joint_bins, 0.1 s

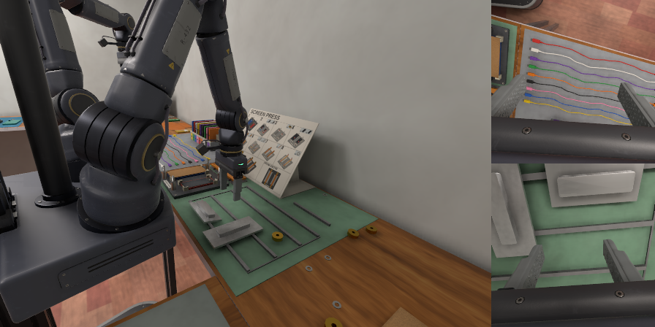R joints -35 38 -29 125 -5 25 26, 358 -142 78, 0 0 -100, 18 98 0, 70. L joints 15 -1 -17 85 -17 85 -32, 321 482 364, 0 0 -100, 0 100 0, 110. Torso joints 562. Base. Camera -60 -624 408, 66 66 -35, 72 -69 4

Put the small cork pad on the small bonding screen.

143 122 126 131 123 125 115 163 128 128 128 128 128 128 128 255 128 128 128 128
